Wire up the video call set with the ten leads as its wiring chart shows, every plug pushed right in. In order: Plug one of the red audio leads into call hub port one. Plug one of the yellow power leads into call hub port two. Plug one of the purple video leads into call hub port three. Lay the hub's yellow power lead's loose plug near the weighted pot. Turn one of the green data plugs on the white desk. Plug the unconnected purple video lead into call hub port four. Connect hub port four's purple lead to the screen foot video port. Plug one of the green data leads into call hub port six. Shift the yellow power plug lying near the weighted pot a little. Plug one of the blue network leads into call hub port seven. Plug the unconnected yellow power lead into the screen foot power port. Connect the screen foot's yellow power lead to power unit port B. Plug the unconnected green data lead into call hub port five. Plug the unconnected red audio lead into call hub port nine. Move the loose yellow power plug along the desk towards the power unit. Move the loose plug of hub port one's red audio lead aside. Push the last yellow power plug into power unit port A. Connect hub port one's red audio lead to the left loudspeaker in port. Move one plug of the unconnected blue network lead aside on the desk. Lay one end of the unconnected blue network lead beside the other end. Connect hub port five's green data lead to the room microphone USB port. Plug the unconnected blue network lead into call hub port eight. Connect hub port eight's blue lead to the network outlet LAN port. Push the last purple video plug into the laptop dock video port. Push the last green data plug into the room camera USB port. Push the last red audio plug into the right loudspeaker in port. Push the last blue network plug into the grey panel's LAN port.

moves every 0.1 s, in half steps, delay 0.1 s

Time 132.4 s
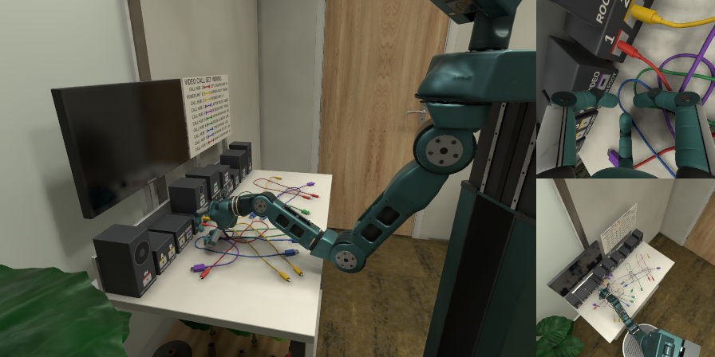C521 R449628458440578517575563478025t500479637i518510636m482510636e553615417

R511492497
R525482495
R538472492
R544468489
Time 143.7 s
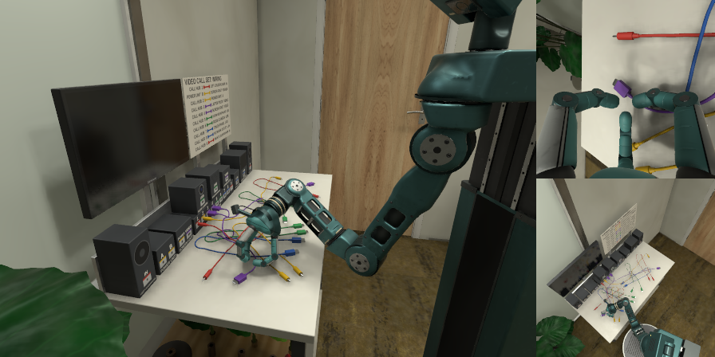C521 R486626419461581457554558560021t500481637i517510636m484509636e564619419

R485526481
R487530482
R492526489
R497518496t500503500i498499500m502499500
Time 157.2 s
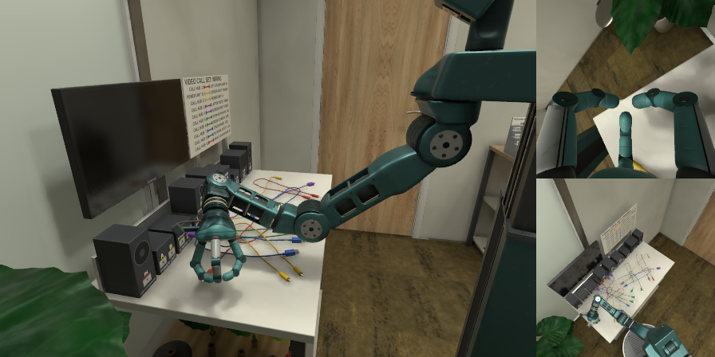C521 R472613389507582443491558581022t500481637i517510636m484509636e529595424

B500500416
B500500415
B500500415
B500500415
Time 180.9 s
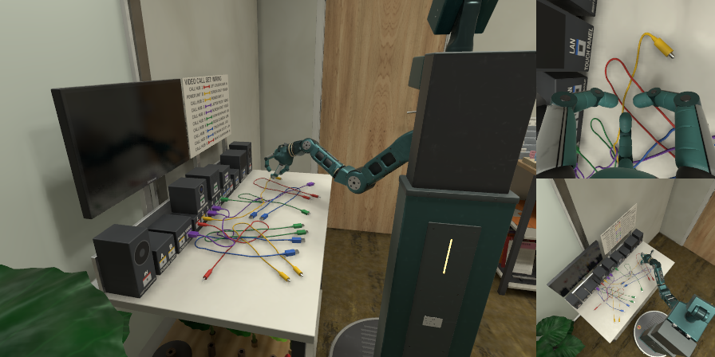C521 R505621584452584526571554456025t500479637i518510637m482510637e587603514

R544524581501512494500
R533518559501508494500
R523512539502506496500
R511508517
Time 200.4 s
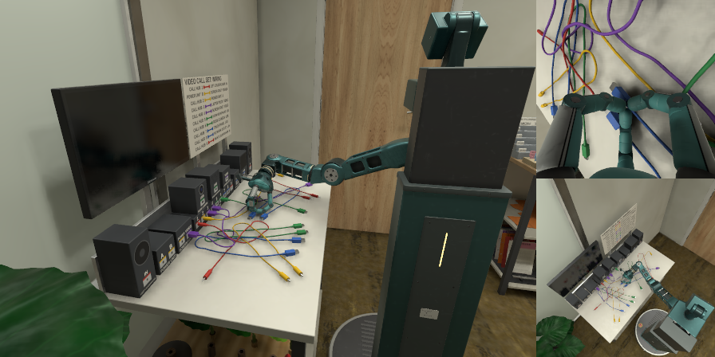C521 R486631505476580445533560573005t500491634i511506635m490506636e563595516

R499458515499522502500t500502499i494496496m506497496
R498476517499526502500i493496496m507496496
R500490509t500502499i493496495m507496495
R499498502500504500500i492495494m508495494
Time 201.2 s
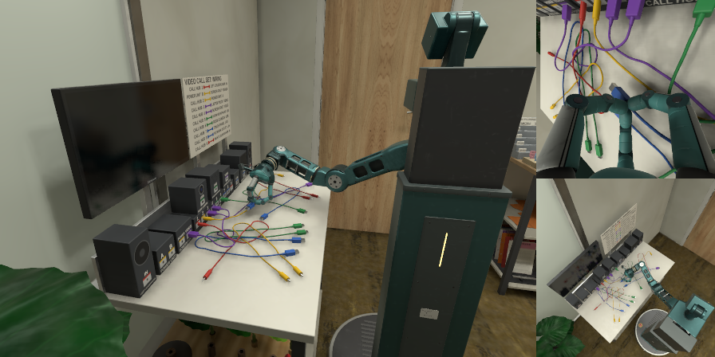C521 R485623508467580449543561567003t500495633i511506636m490506636e567601515

R495494531499546502500t500502498m511494491
R496496538498556504500i489493491
R494496538498556504500t500498501i494496496m506496495
R493498537498556504500t500495503i498499499m502499498
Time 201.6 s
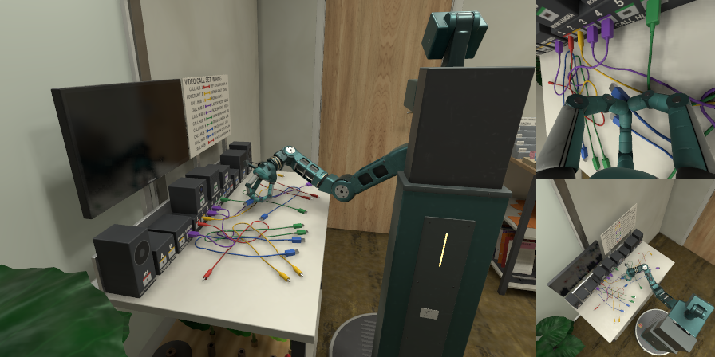C521 R484622515452579462561562550003t500495632i511506636m490506636e573610513

R491500536501558503500t500496502i497498498m503498498
R490500533501556503500t500502498i491495493m509495493
R490500533499554502500t500509494i485492488m515492488
R492504534499556502500i488493490m512493490
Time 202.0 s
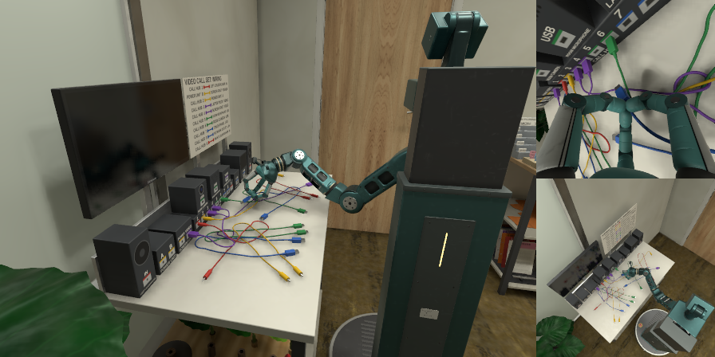C521 R481622523439578485575563520001t500492634i508505634m492505634e579619507

R492508534501556503500t500507495i487493490m513493490
R484512532501548503500t500497503i502501502m498501502
R475516528501540503500t500502503
R464518522501526503500
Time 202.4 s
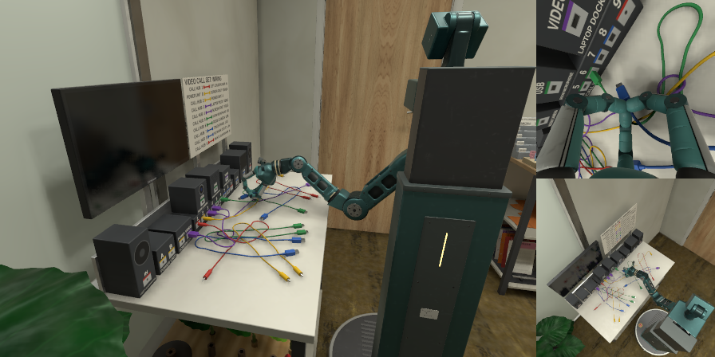C521 R478624531436576509576564490001t500493635i509505636m492505636e581623500

R453518517500512500500t500504501
R458514512t500505500
R470508507t500504497i494497496m506497496
R486504502t500508493i487493491m513493491
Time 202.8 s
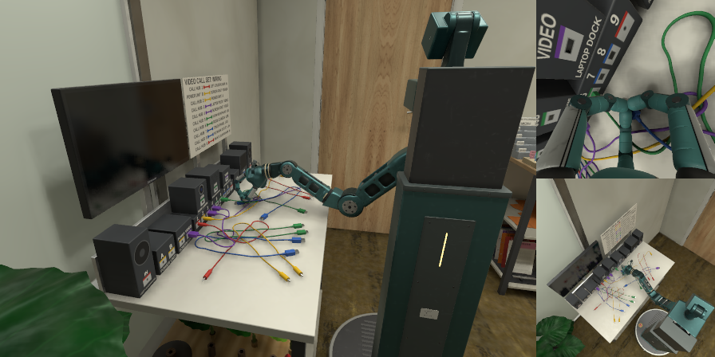C521 R469627535437576514574564483002t500496637i510506637m490506637e576619500

R496500500
R500500500t500503497i495497497m505497497
Rt500501499i499499499m501499499
Rt500501499
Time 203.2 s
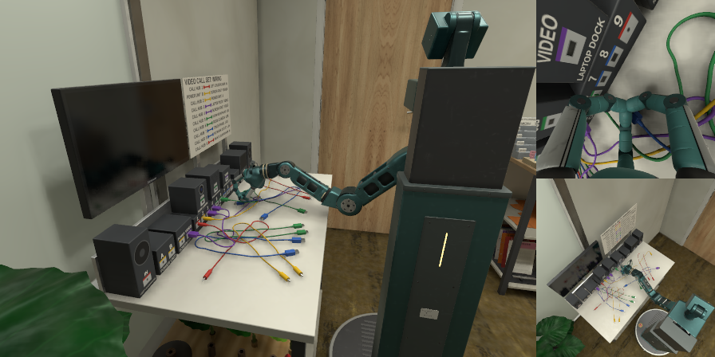C521 R468628535437576514574565483000t500495636i508505636m492505636e575618500

hold
Rt500499499i500500499m500500499
Rt500492500i505503500m495503500
Rt500485500i509505500m491505500
Rt500486500i509505501m491505501
Rt500492500
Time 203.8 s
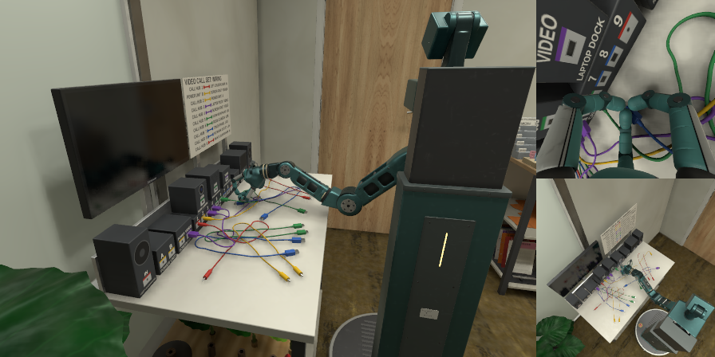C521 R468628535437576514574565483012t500487637i513507636m487507636e575618500

Ri502501500m498501500
hold
Rt500501500
Rt500501500
hold
R505496498
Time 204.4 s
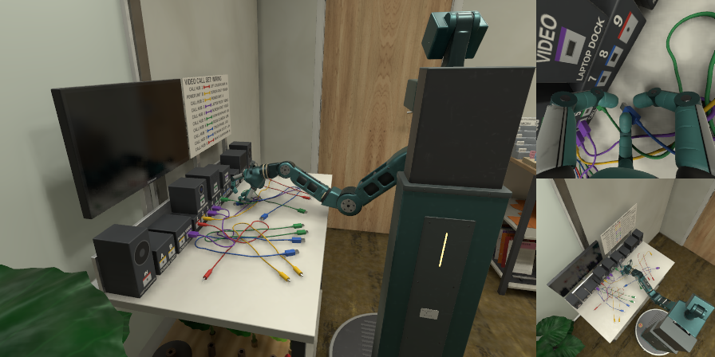C521 R468628535437576514574565483024t500480637i518510636m482510636e575618500

R511492497
R522482496
R535472493
R540468491
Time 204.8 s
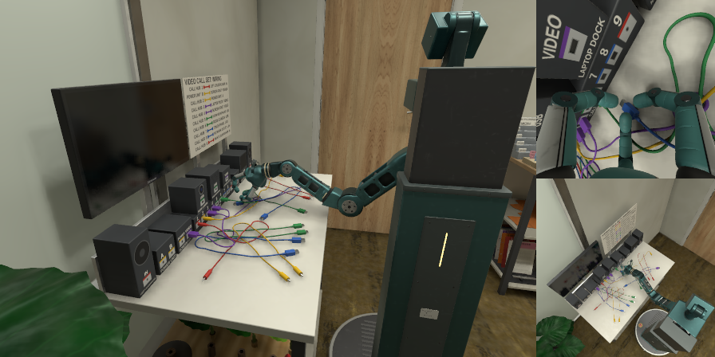C521 R471626535437576514574565483024t500480637i518510636m482510636e576619500

R540468491
R533474492
R521482495500500500500
R510492498
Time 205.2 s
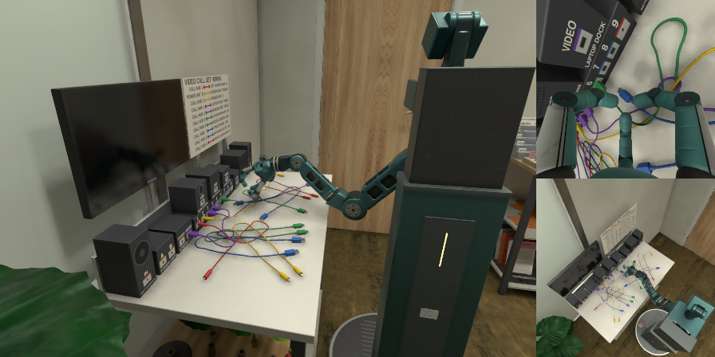C521 R479619533437576514574565483024t500480637i518510636m482510636e579622499

R504498500
hold
hold
hold
B495500500
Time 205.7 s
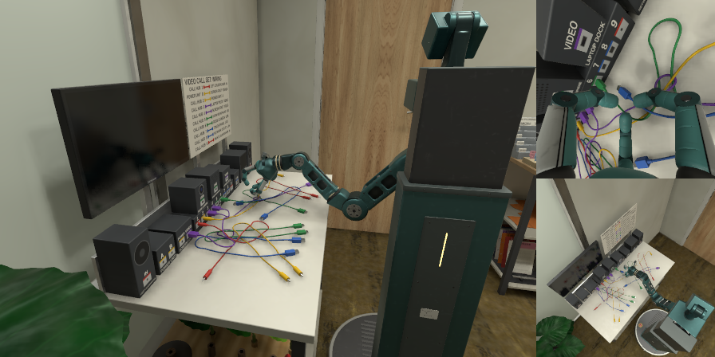C521 R480618532437576514574565483024t500480637i518510636m482510636e580623499

B484500501
B470500501
B458500502
B449500503
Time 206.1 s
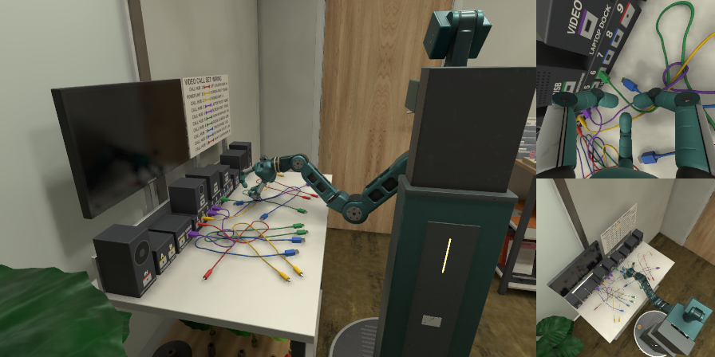C521 R478618524437576514574565483024t500480637i518510636m482510636e578623493

B442500503
B440500502
B442500502
B447500502
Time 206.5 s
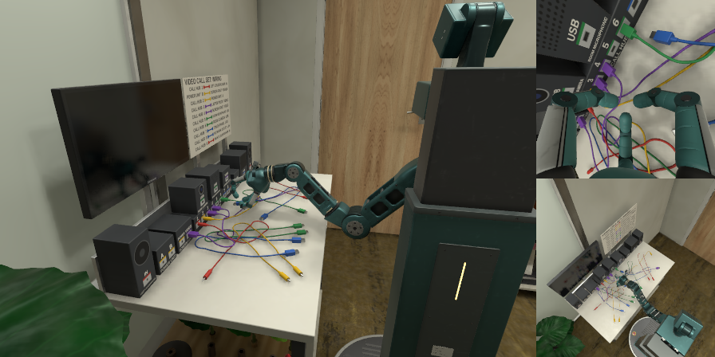C521 R472618498437576514574565484024t500480637i518510636m482510636e572623469

B456500502
R501500503 B468500502
B481500501
hold
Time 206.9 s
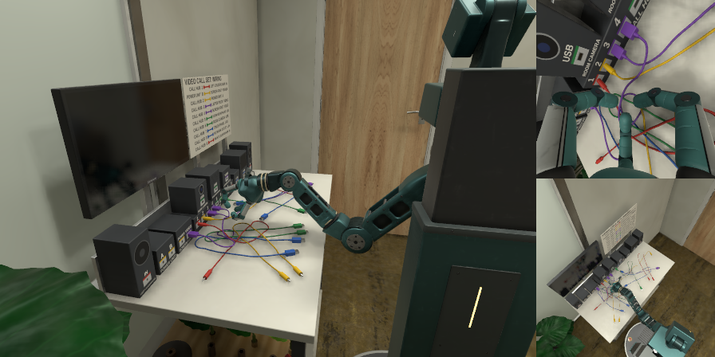C521 R467618479437576514575565484024t500480637i518510636m482510636e568623449

hold
hold
hold
hold
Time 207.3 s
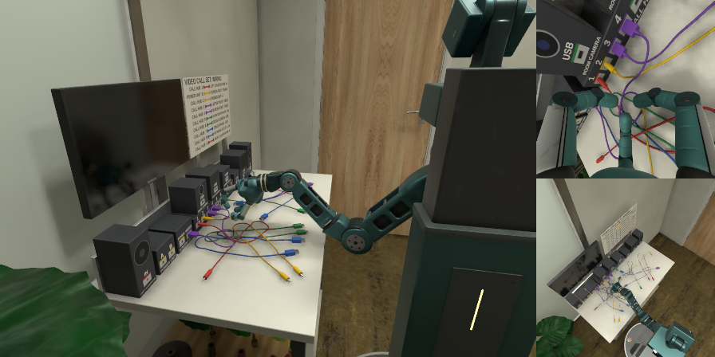C521 R467618480437576513574565484024t500480637i518510636m482510636e567623447

R510496512501502498500t500498500i501501500m499501500
R523494530499504497500
R534494556498508495500
R541494577497512492500
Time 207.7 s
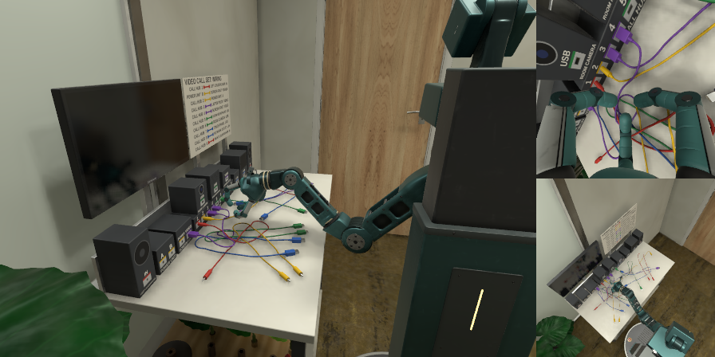C521 R471617484438577515575564482027t500478637i519511636m481511636e568622449

R537498591496514491500
R524508598496516491500
R508516603497516489500
R494524600498514490500
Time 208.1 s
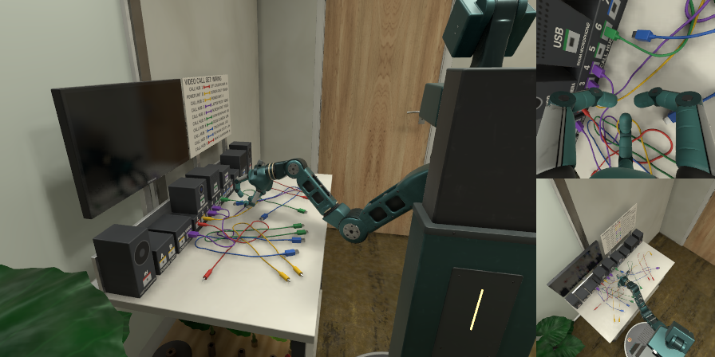C521 R478618505445582519577558472027t500478637i519511636m481511636e568619457

R481528594497512492500
R474532586499512493500
R476526564500510496500
R484518541499506497500
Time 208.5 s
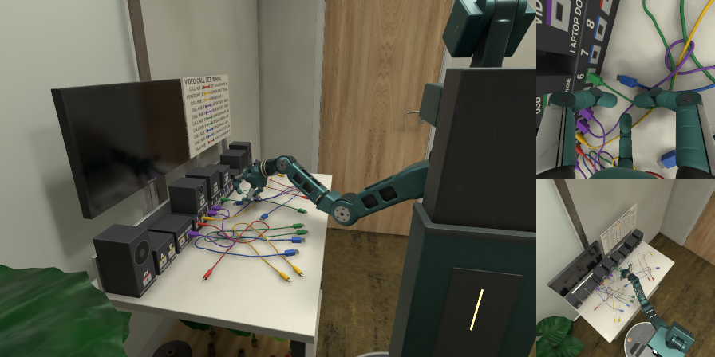C521 R474625525453585522577552464027t500478637i519511636m481511636e564610467

R491506518
hold
R500500500
hold
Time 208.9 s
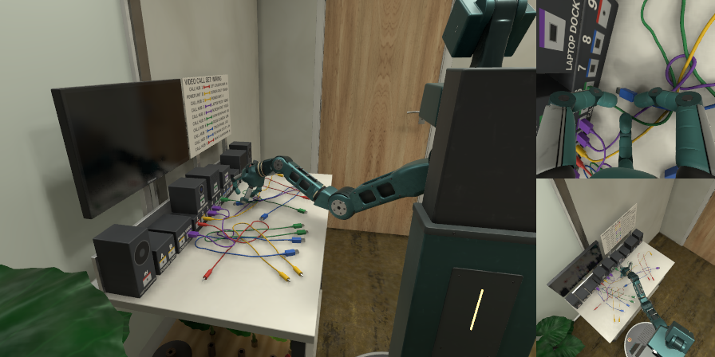C521 R472626528454586522577551462027t500478637i519511636m481511636e562606470

hold
R491504504
R483508511503498499500
R480512512503496499500
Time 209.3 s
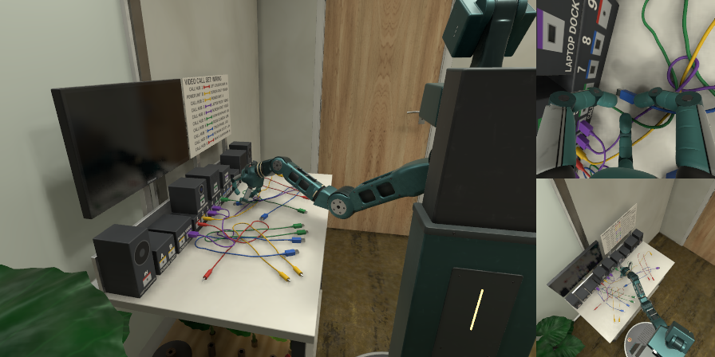C521 R471627529454586522577551463027t500478637i519511636m481511636e561605470

R487518509
R493522505
R499522502
R500518500
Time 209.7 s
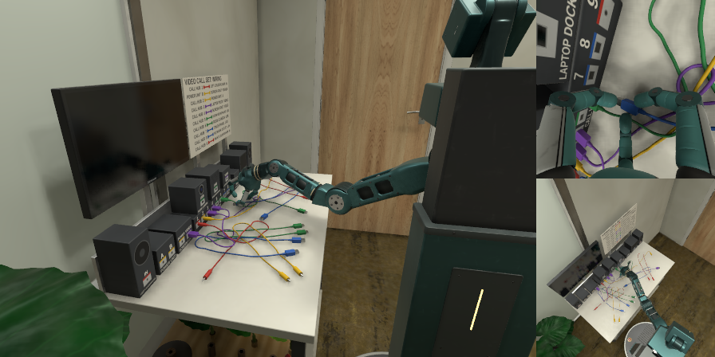C521 R468631531454586522578551464027t500478637i519511636m481511636e560602471

R500516500t500504500i498499501m502499501
R500510500t500506500i496498500m504498501
Ri496498500
Rt500504500i495497500
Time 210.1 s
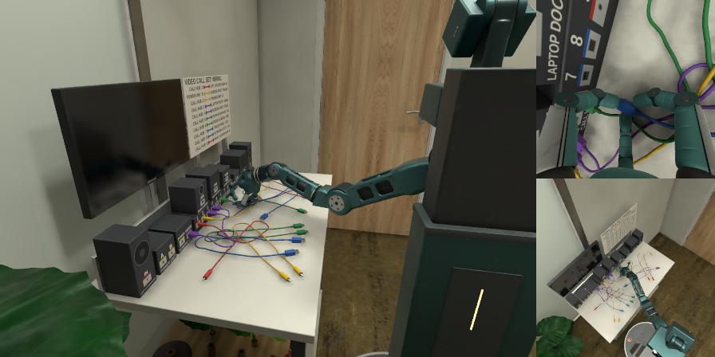C521 R468633531454586522578551464021t500482637i517510637m484509636e560602471

R502502501t500504500i500500499m499500500
Rt500504500
Rt500501499i496498498m504498498
Rt500501498i493496497m506497497
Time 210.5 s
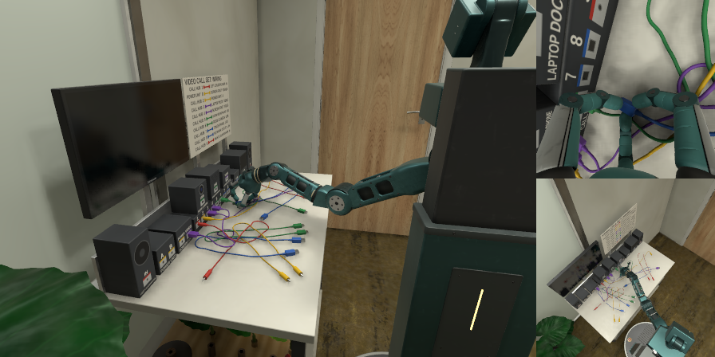C521 R469633531454586522578552464018t500487637i517510636m484509637e560603471

Rt500501498
R500502500t500502498i493496496m506496496
Rm507496496
Rt500502499i493496495m508495495
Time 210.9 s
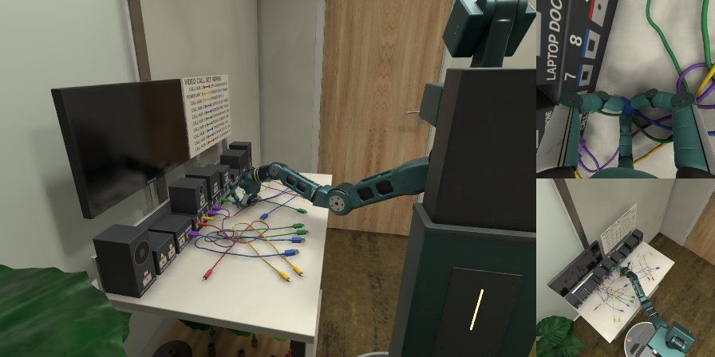C521 R469633531454586522578551464015t500488634i515509636m484509637e560603471

Ri492495495
R500496500t500502499i491495494m509495494
R501490503t500502499i490494494m510494494
R502478505t500502499i490494493m511494493
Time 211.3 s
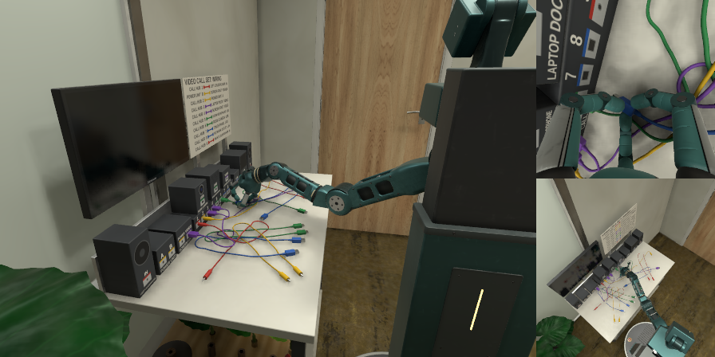C521 R469633531454586522578551464014t500490633i515509636m484509637e560603471

R504468506t500502499i489494493m512493492
R510464503t500503499i488493492m513493491
R517462502t500503499m514492491
R527464500i487492491m514492490
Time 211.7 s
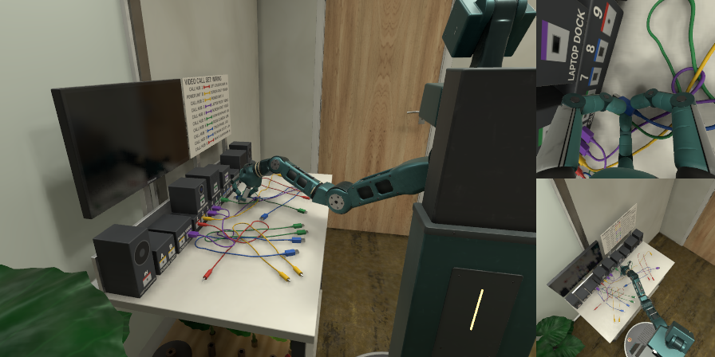C521 R470626532454586522578551464012t500492632i515508637m484509637e560602472

R532468498t500502499i486492490m515491490
R526478498t500502499i485491489m515491489
R516486499m516491488
Rt500502499i484491488m517490487
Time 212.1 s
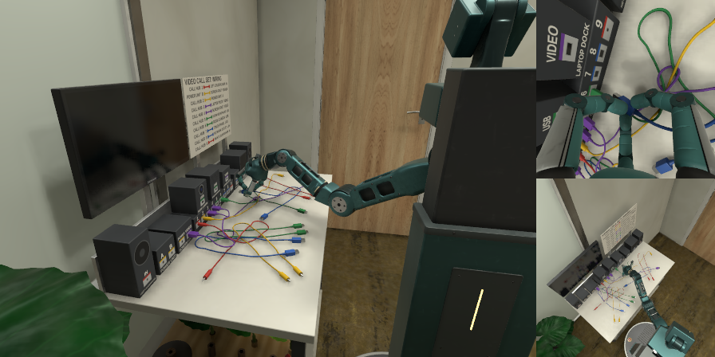C521 R476620532453586522578552464011t500494631i515509637m484509638e563604472

Ri483490487m517490486
R500500500i482490486m518490485
Ri482490485m519489484
R503498499500498500500i481490485
R508496493500492500500
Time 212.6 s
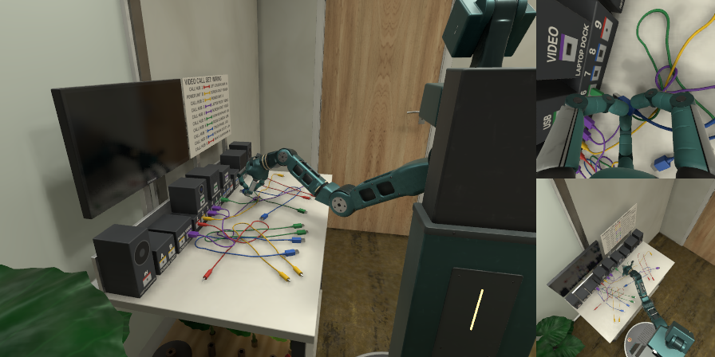C521 R476620532454586522578551465010t500495630i515509637m484509638e563605472

R516496486500486500500
R532492473500474500500
R545490460500460500500
R552494455500454500500
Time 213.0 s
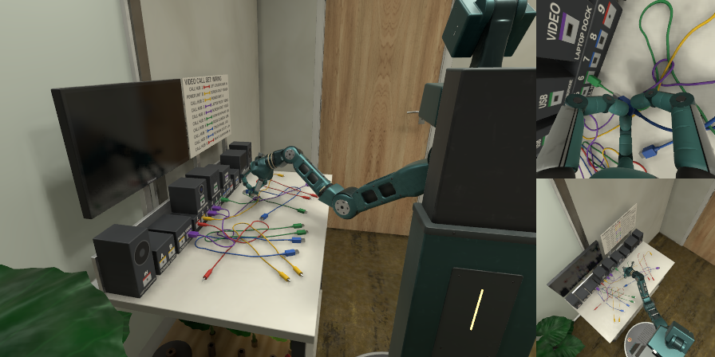C521 R481619527451586515583551477010t500495630i515509637m484509638e566607473

R556498452498452499500i481490485m519490484
R557504450498450499500i481490485m519490484
R555508449498448499500i481490485m520490484
R554512451498450499500i481490484m520490483
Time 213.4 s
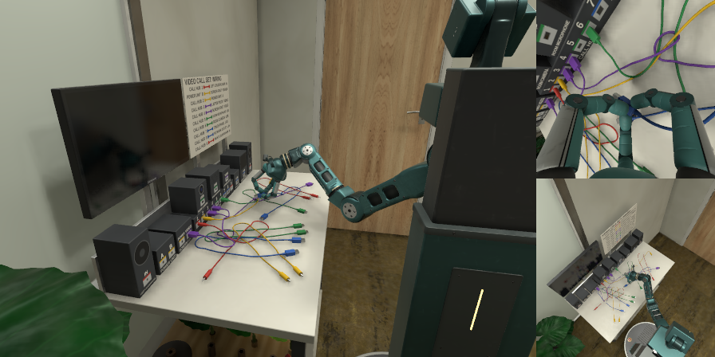C521 R493619516449586497585551508010t500495630i515508637m484509638e574612475

R554516451498452499500t500500501i481490485m520490484
R555524449498450499500i481490485m520490484
R554530451498450499500i481490485m520490484
R545534460496458498500i481490484m520490483
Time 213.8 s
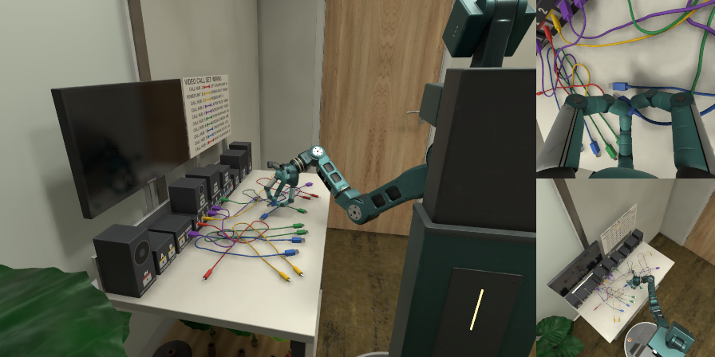C521 R505623504453586479577551539010t500495631i515508637m484509638e579614476

R533536470496468498500i481490484m520490483
R521536481499480497500i481491484m520490483
R508532493i481491484m520490483
R504526497i481491484m520490483
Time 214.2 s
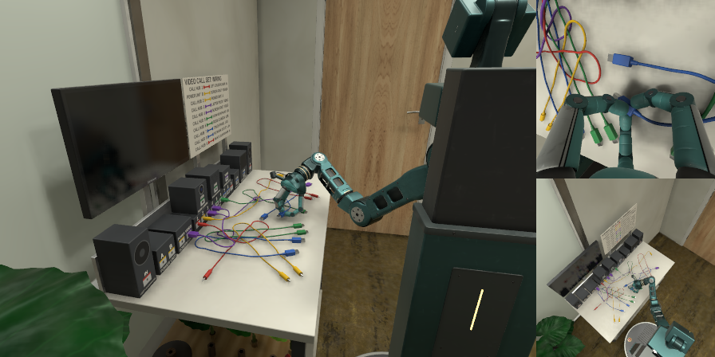C521 R512630498459586469568551553010t500495631i515508637m484509638e582616476

R501516498i480491484m520490483
R500506500i480491484m520490483
Rt500499502i480491484m520490483
R500502500i480491484m520491483
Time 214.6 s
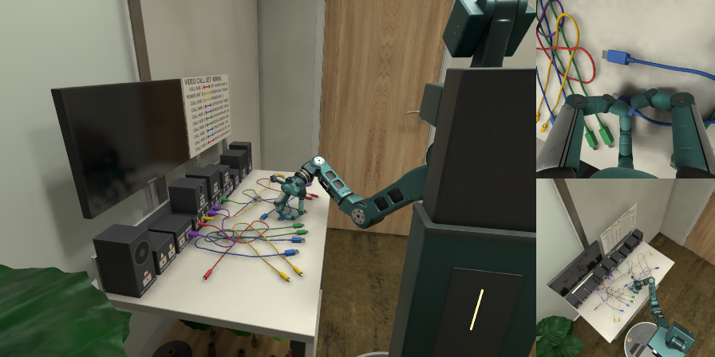C521 R512633498460586469568551553010t500496630i515508637m485509637e582617475

Ri480491484m520491483
Ri480491484m520491483
Ri484493488m516493488
Rt500500501i494497497m506497497
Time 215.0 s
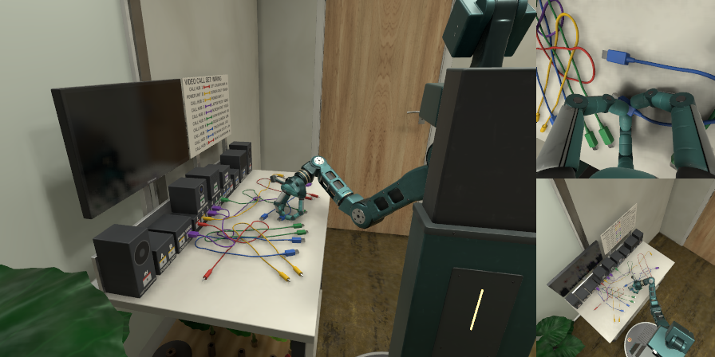C521 R512633498460586469568551553010t500495631i515508637m485509637e582617475

Rt500499500i501500500m499500500
Rt500498500i501501500m499501500
Rt500497500i502501500m498501500
Rt500497500i502501500m497502500
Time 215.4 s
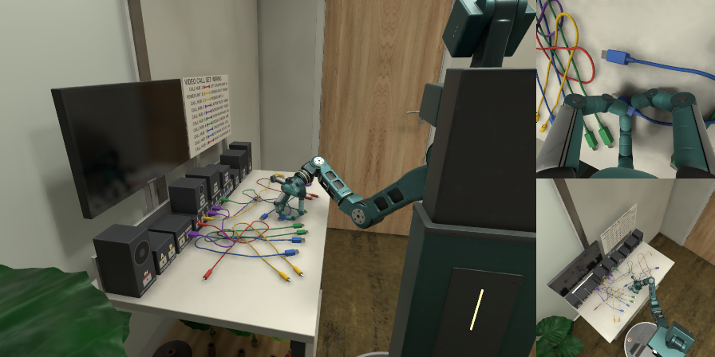C521 R512634498460586469568551553012t500494631i516509637m484509637e582617475

Rt500492502i505503500m495503500
Rt500486504i507504500m494504500
Rt500487504i505503499m495503499
Rt500491503
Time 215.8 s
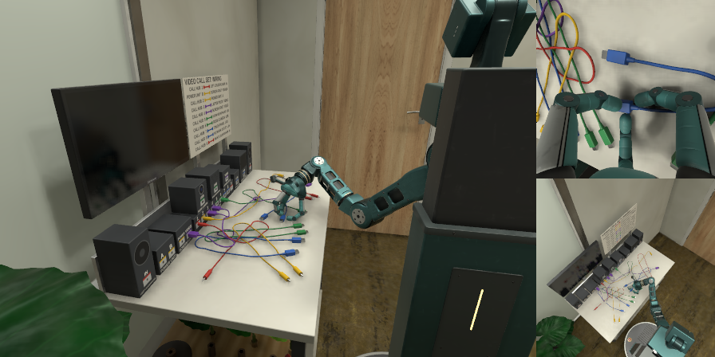C521 R512633498460586469568551553027t500482634i521512637m479512637e582617475

Rt500496502m497502500
Rm499501500
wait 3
Rm500500501
R500498500
R502492501
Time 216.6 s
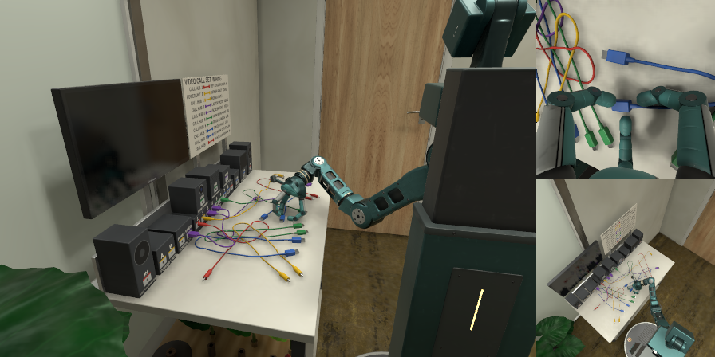C521 R512633498460586469568551553034t500476636i522513636m477513636e582617475

R504482502i499499500
R508470506m502499500
R511462510
R514466512
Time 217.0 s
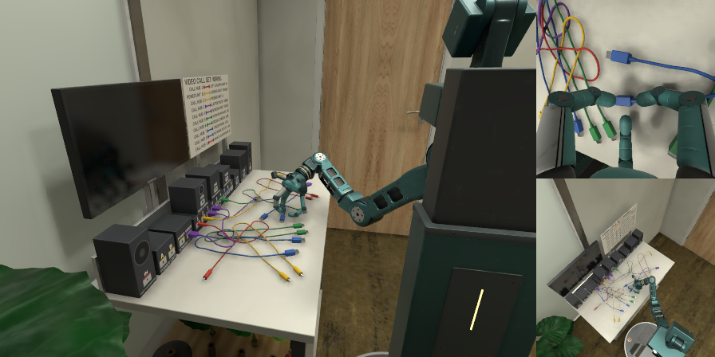C521 R513629499460586469568551553033t500476636i522513636m478513637e582616476

R513474509
R508486506
hold
R500500500
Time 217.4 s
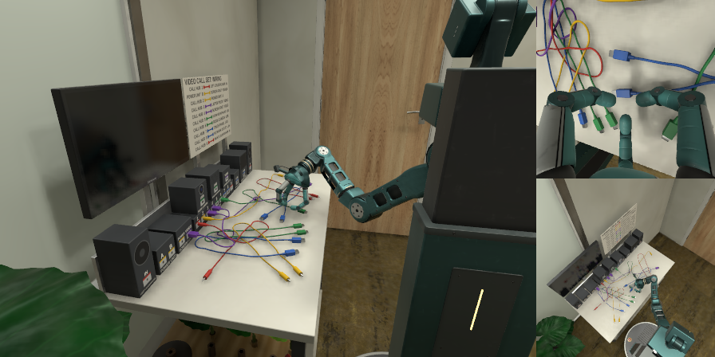C521 R515624501460586469568551553032t500476636i521512636m479512637e582614479

hold
R502500501 B501500501
B508500500
B521500500
B536500499
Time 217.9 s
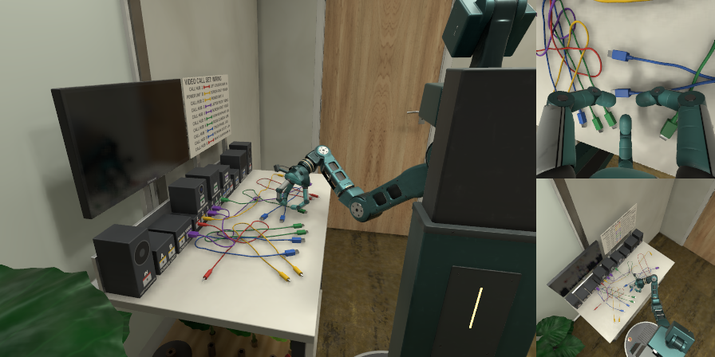C521 R516624502460586470568550553032t500476636i521512636m479512637e583614480

B547500498
B554500497
B558500497
B556500497
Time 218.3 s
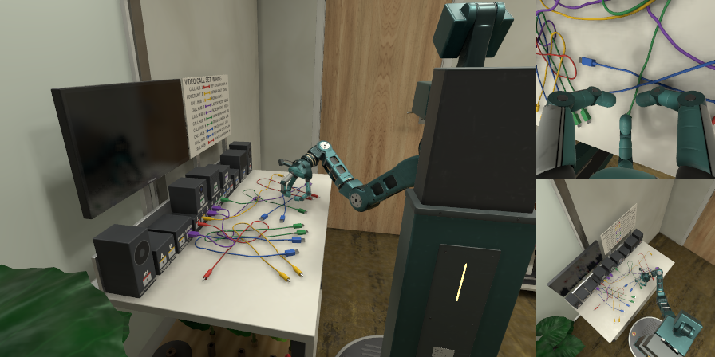C521 R521624524460586469568551552032t500476636i521512636m479512637e587614499

B550500498
B539500498
B526500499
B512500500
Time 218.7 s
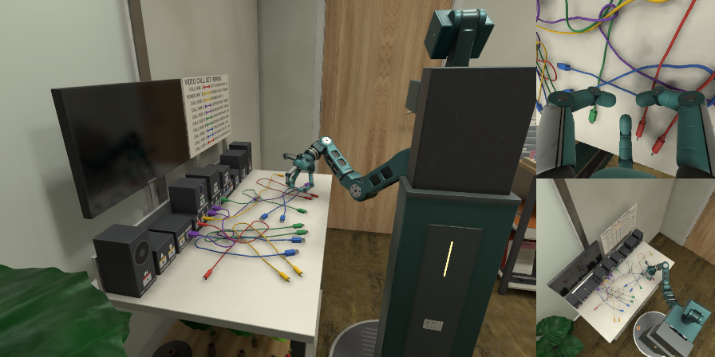C521 R526624545459586469569551552032t500476636i521512636m479512637e592614520

hold
R498498495
hold
hold
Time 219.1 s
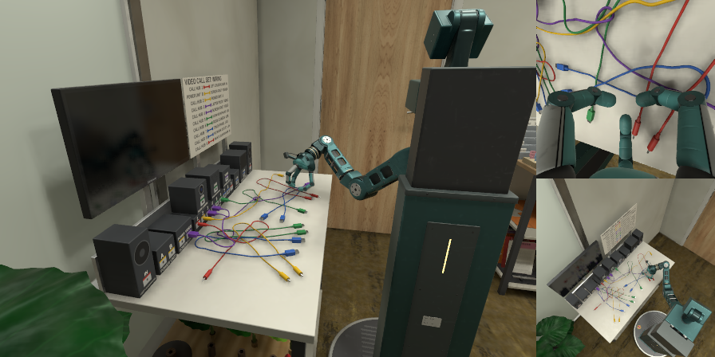C521 R526624545459586470569551552032t500476636i521512636m479512637e593614523

hold
hold
hold
R497496487500496500500t500504500i496498500m505497500
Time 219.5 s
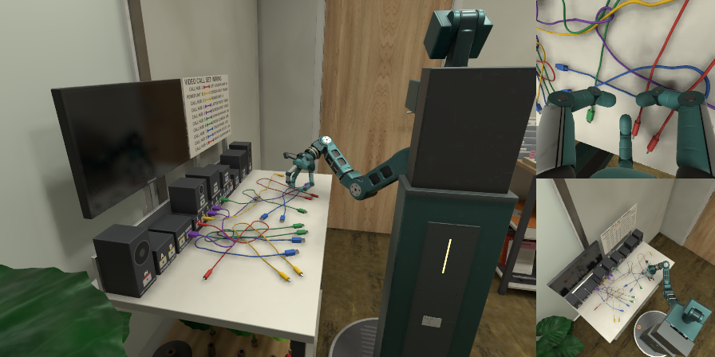C521 R526624546459586470569551552032t500476636i521512636m479512637e593614523

R491492473497490501500
R484486452496482503500t500504500i496498500
R481482432496474503500t500501499i496498498m504498498
R477486421495470504500t500507495i489494493m511494492
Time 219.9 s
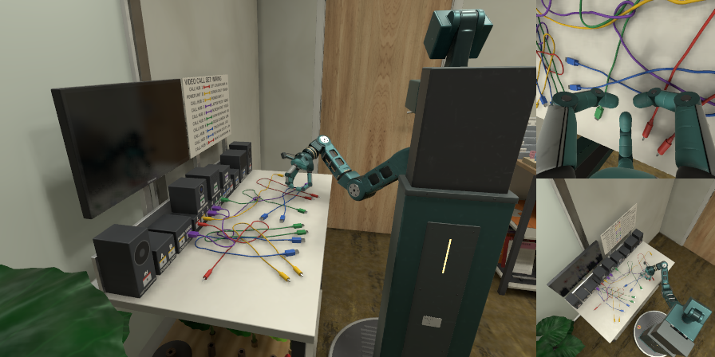C521 R524622538462585464562552558023t500480636i518510636m483510637e591614522

R476494416494468504500t500500499i498499499m502499499
R475504413494468504500t500504498i494497497m506497497
R473510412494466504500t500497503i505503504m494503504
R475518418494468504500
